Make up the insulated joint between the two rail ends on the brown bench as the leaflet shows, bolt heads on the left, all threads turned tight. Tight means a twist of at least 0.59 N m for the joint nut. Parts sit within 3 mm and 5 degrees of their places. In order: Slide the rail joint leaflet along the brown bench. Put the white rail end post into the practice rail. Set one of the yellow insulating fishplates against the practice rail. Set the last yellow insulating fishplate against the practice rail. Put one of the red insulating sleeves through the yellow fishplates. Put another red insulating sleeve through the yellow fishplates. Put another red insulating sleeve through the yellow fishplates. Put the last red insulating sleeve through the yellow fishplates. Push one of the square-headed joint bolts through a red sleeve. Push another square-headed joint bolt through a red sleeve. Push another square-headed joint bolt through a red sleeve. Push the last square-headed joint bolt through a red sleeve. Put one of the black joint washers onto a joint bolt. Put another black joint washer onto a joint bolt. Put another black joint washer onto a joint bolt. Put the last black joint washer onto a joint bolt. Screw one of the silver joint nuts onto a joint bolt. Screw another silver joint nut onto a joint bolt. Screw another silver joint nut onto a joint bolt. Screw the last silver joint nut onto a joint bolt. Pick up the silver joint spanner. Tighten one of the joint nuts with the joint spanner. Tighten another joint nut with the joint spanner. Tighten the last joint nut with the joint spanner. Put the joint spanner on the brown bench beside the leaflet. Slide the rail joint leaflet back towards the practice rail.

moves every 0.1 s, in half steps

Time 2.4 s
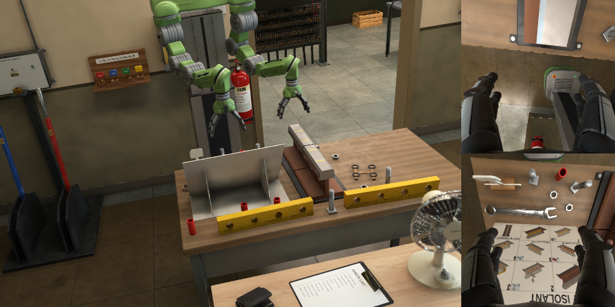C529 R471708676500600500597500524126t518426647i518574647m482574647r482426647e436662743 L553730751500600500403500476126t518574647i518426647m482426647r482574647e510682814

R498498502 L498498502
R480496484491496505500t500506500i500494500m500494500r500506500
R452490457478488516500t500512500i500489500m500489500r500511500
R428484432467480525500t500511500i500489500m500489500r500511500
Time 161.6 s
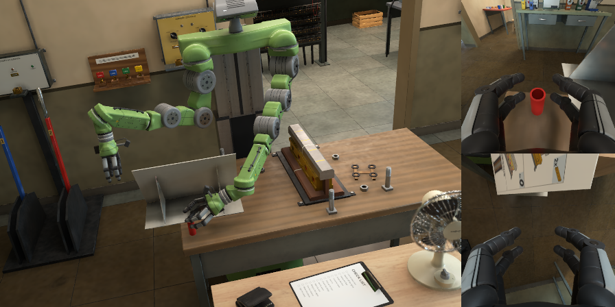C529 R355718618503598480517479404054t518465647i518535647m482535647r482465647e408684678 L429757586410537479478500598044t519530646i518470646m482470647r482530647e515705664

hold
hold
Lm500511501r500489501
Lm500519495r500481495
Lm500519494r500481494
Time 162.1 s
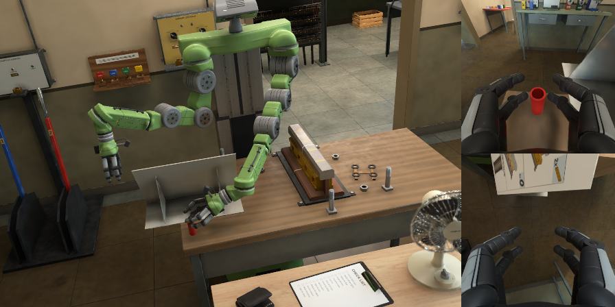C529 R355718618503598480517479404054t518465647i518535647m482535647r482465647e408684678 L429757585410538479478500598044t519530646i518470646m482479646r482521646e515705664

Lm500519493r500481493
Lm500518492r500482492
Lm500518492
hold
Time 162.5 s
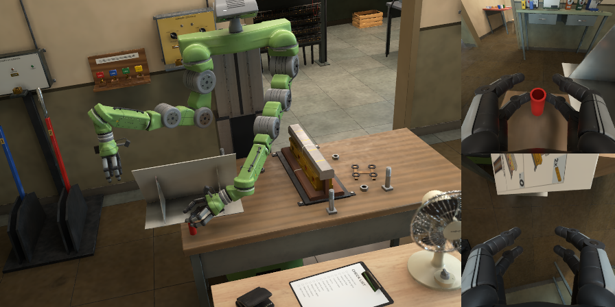C529 R355718618503598480517479404054t518465647i518535647m482535647r482465647e408684678 L429757585410538479478500598044t519530646i518470646m482482644r482519645e515705664

hold
Lm500517493r500481492
hold
hold
R500494502 L502464504500502502500
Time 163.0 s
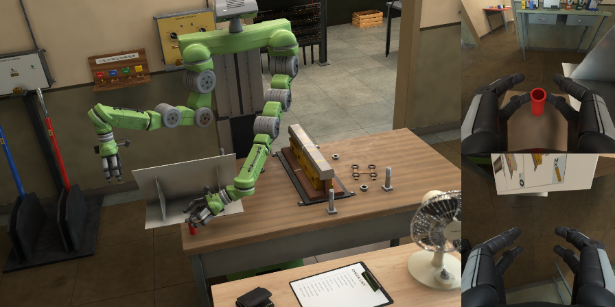C529 R355718618503598480517479404054t518465647i518535647m482535647r482465647e408684678 L429757586410538480478500598044t519530646i518470646m482482644r482519645e515705664

R500492500 L502430502496504502500
R500490500 L506402501472516499500
R500490500 L508396499448528499500
R498492500 L511398495434538501500
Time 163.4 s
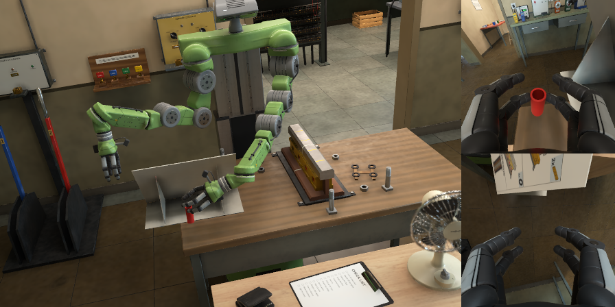C529 R355717617503598480517479404054t518465647i518535647m482535647r482465647e408683677 L429738585407533483491524597044t519530646i518470646m482482644r482519645e517704666

R498492498 L509408495428540501500
R498492498 L509416495424536498500
R498490498 L506422499422530494500
R498488500 L504424500421526490500
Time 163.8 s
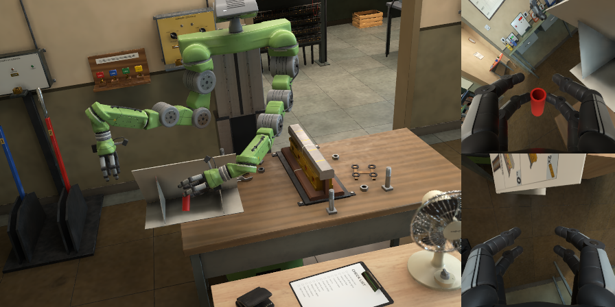C529 R354716616504598480517479404054t518465647i518535647m482535647r482465647e407682676 L431721584405529489514570570044t519530646i518470646m482482644r482519645e519701663

R496486500 L504426504419522488500
R496486498 L502428504419520484500
R496488498 L502434504421520482500
R496486496 L500432504422520480500
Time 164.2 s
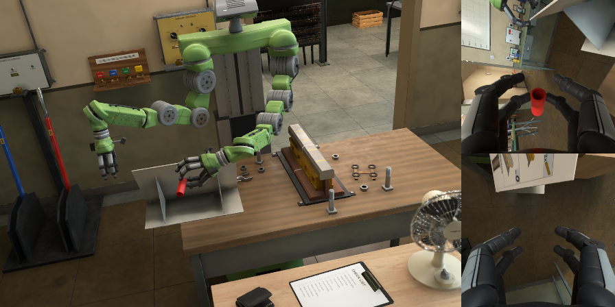C529 R353713615504598480517479404054t518465647i518535647m482535647r482465647e406680675 L431707584407533485530593519044t519530646i518470646m482482644r482519645e518701664

R496486496 L501436506422522478500
R494484495 L505436511422522478500
R494484497 L511438515424522476500
R496484498 L518446522424524474500
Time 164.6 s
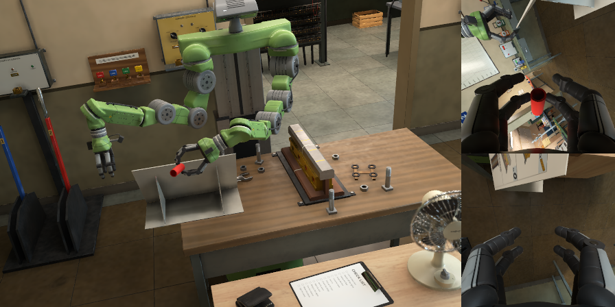C529 R351711614504598480518479404054t518465647i518535647m482535647r482465647e404677674 L431697585410538480543585469044t519530646i518470646m482482644r482519645e517699665

R496484496 L525450531424526472500
R496484496 L530462537427526471500
R496484496 L532468541427526471500
R494484495 L534480546429528469500
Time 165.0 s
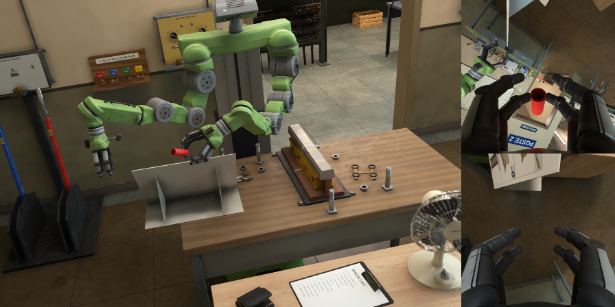C529 R350708612504598480517479404054t518465647i518535647m482535647r482465647e403675672 L438688592415545473546540421044t519530646i518470646m482482644r482519645e518702668

R494484495e489496489 L535486548429528465500e503508512
R496486498e489502489 L537492550431528463500e501504512
R496486498e489500491 L537496552432528461500e501506514
R496488498 L539498552434530459500
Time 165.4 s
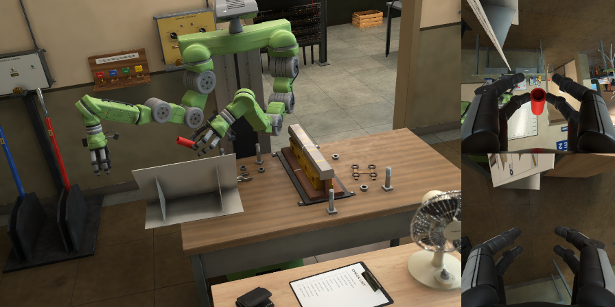C529 R348706611504598480517479404054t518465647i518535647m482535647r482465647e401674671 L445687602422552465532485406044t519530646i518470646m482482644r482519645e519706674

R496486498 L539498552434532457500
R498488498 L539498554436534455500
R498490498 L541500554438534454500
R500492500 L543498557443536452500
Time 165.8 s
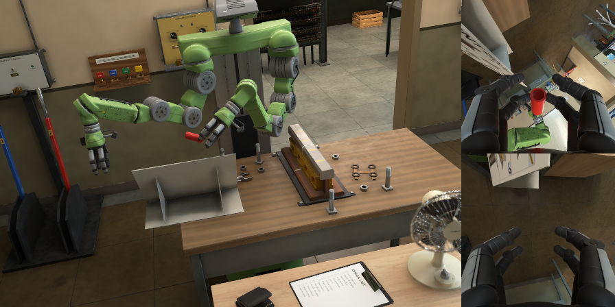C529 R348704610504598480517479404054t518465647i518535647m482535647r482465647e400672670 L453687611429557458504444417044t519530646i518470646m482482644r482519645e520711680

R500492500 L542498559445536450500
R500492500 L544496561445538448500
R498492500 L546500563447538446500
R498492500 L550508567451538443500
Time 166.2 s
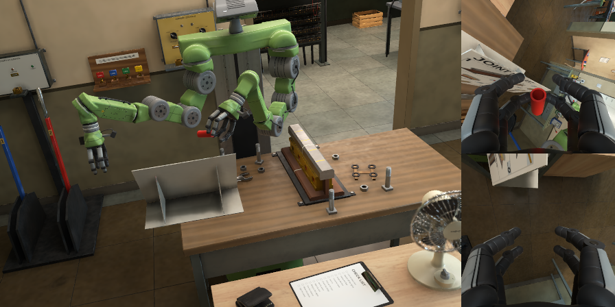C529 R347703609504598480517479404054t518465647i518535647m482535647r482465647e399671669 L463686624441563450456423454044t519530646i518470646m482482644r482519645e520714687

R500492500 L550518567453536443500
R500492500 L533536548463532452500
L514550523475526465500
R500496500 L503540506488514479500
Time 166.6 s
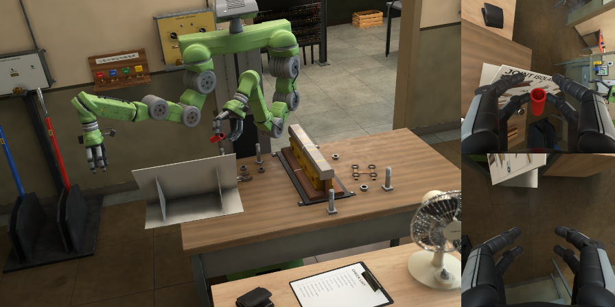C529 R346702609504598480517479404054t518465647i518535647m482535647r482465647e398670668 L469694632450567445427433484044t519530646i518470646m482482644r482519645e521720694

hold
hold
hold
hold
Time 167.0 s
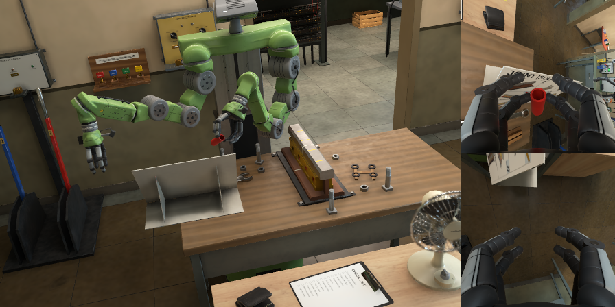C529 R346702609503598480517479404054t518465647i518535647m482535647r482465647e398670668 L469695631451568445426434485044t519530646i518470646m482482644r482519645e521721695

hold
L502500502
R504496504
L502500502
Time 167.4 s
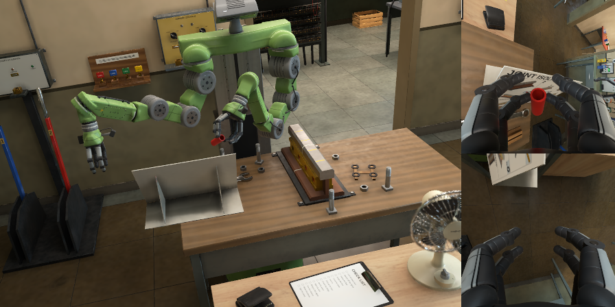C529 R346701609503598480517479404054t518465647i518535647m482535647r482465647e398670668 L469695631451568445426434485044t519530646i518470646m482482644r482519645e521721695

hold
hold
R502494502 L502494504
R502484502e498486498 L502484502e496488496
R502468502e496472498 L502468502e495474491
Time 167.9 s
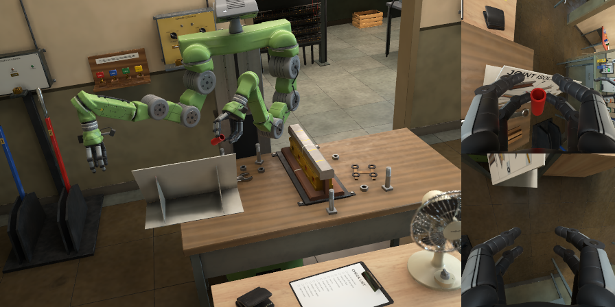C529 R346700609504598480517479404054t518465647i518535647m482535647r482465647e398668669 L469694631451568445426434485044t519530646i518470646m482482644r482519645e521720695

R502460502e496466498 L502460502e495468493
R502464504e498470498 L502464504e498468498
R502468504e498472498 L502468504e500470500
R502466504e498470498 L502468502e500468500
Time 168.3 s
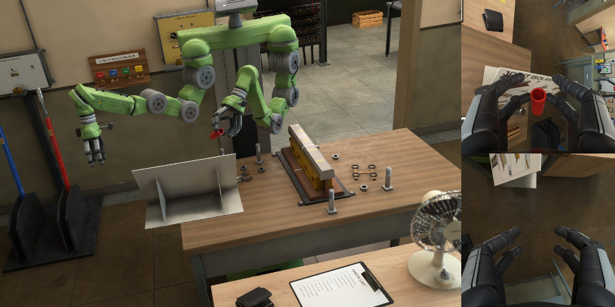C529 R346693609503598480518479404054t518465647i518535647m482535647r482465647e398662668 L469687632451568445426434485044t519530646i518470646m482482644r482519645e520713694

R502466502e498468498 L502466502e500468498
R504466502e498468498 L504466502e500468498
R504468502e498470498 L504468502e500470500
R504468502e498470498 L502468502e500470500
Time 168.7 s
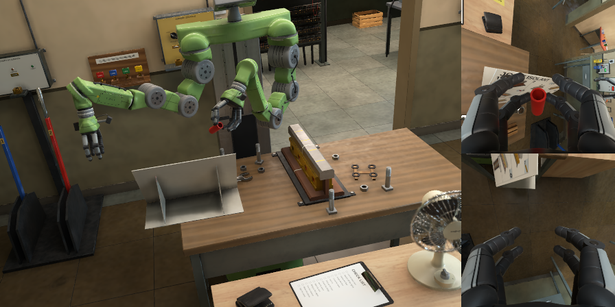C529 R346687609503598480517479404054t518465647i518535647m482535647r482465647e398655668 L469680631451568445426434485044t519530646i518470646m482482644r482519645e520707694

R502466504e498468500 L502468504e498470498
R502468504e498470498 L502468504e498470498
R502468504e498470498 L502468502e500470498
R502468502e498470498 L502468502e500470500
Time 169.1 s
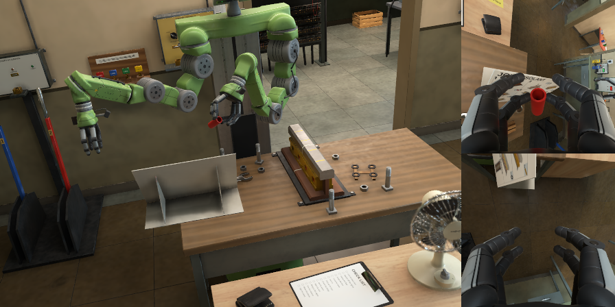C529 R346680609503598480517479404054t518465647i518535647m482535647r482465647e398649668 L469674631451568445426434485044t519530646i518470646m482482644r482519645e520700694

R502474502e500474500 L504476502e502476502
Re500488500 Le502488504
Re500498500 L502496504e502496502
Le498500498
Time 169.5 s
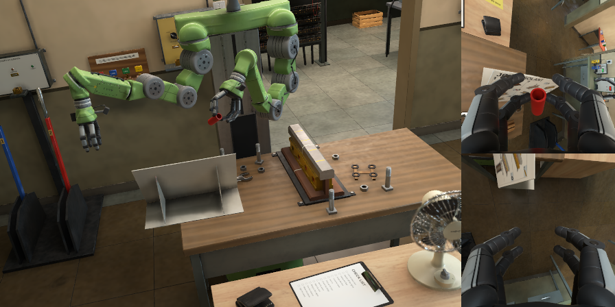C529 R346678609503598480517479404054t518465647i518535647m482535647r482465647e399646669 L469671631451568445426434485044t519530646i518470646m482482644r482519645e521697695

hold
Re498500498 L502498502e500500498
hold
R504496504
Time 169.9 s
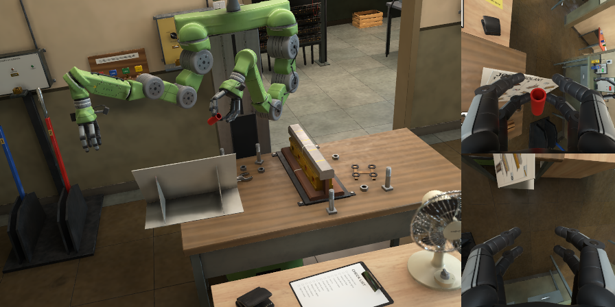C529 R346678609503598480517479404054t518465647i518535647m482535647r482465647e398646669 L469671631451568445426434485044t519530646i518470646m482482644r482519645e521697695

B498500500
B491501500
B480503500
B467505500
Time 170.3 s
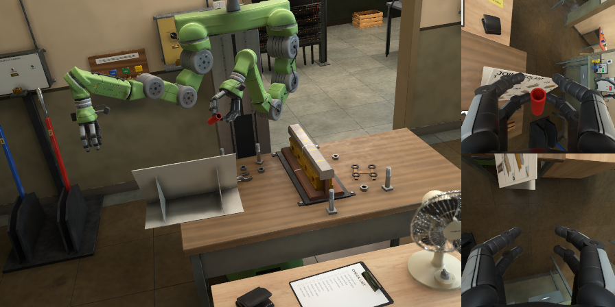C529 R346678610503598480517480404054t518465647i518535647m482535647r482465647e398645672 L469672632451568446426434485044t519530646i518470646m482482644r482519645e521697699

B455506500
B445507499
B438509499
B434510499
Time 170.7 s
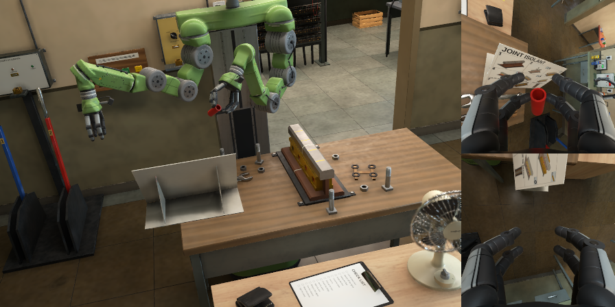C529 R345677631503598480517479404054t518465647i518535647m482535647r482465647e398645694 L468671653451568445426434485044t519530646i518470646m482482644r482519645e520697720

B432510500
B432509499
B435509499
B440508499
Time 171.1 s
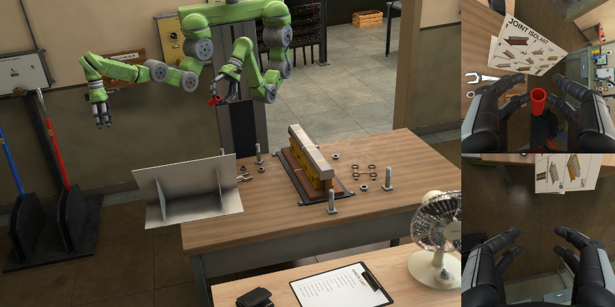C529 R344677662503598480517479404054t518465647i518535647m482535647r482465647e396645721 L467671684451568446426434485044t519530646i518470646m482482644r482519645e519697747

B447507500
B457506500
B468505500
B480503500
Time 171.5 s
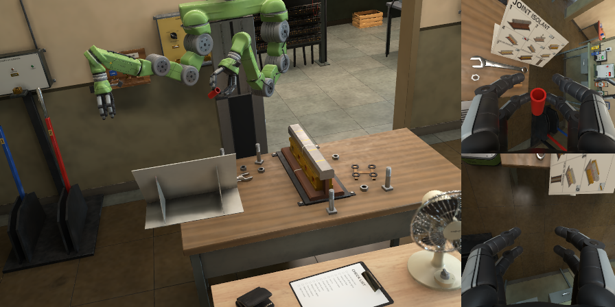C529 R343677682503598479517479404054t518465647i518535647m482535647r482465647e396646740 L466671704451568445426434486044t519530646i518470646m482482644r482519645e518697766

hold
hold
hold
hold
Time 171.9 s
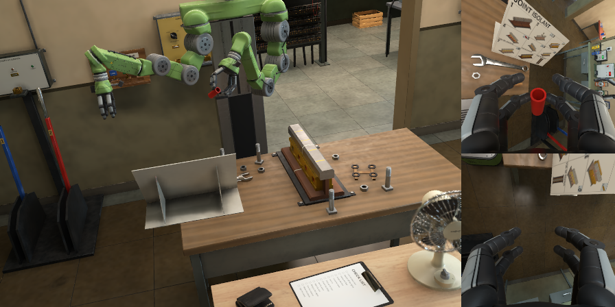C529 R343677683503598479517479404054t518465647i518535647m482535647r482465647e396646742 L466671705451568445426434485044t519530646i518470646m482482644r482519645e518697768

hold
hold
hold
hold
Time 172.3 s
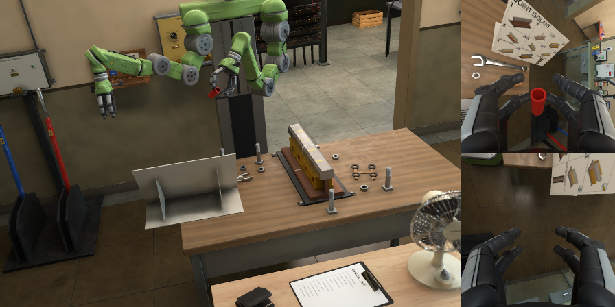C529 R343677683503598479517479404054t518465647i518535647m482535647r482465647e396645742 L466671705451568445426434485044t519530646i518470646m482482644r482519645e518697768

hold
L530514497504498500500
R502498502 L562530498510496503500
L591544493516494506500
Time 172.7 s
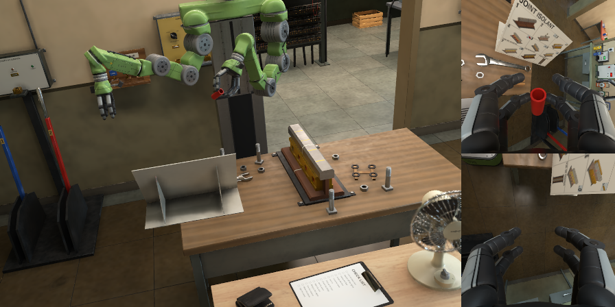C529 R343678683503598480517479404054t518465647i518535647m482535647r482465647e396645742 L472674704451569447427434482044t519530646i518470646m482482644r482519645e522698770

L606550487519492506500
L611554479525490507500
L611556475529486507500
L609558475532484505500
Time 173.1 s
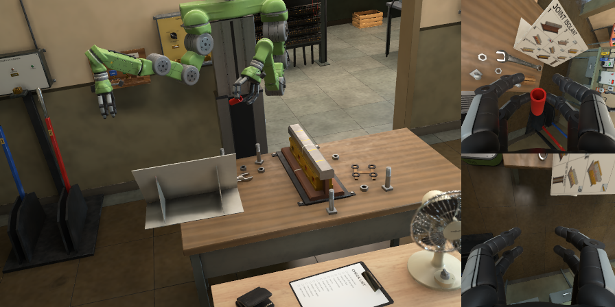C529 R344677683503598479517479404054t518465647i518535647m482535647r482465647e396645742 L493685701450575456432435466044t519530646i518470646m482482644r482519645e535700773

L609558479534480503500
L610556483534478501500
L612556487532474499500
L612558489531470495500
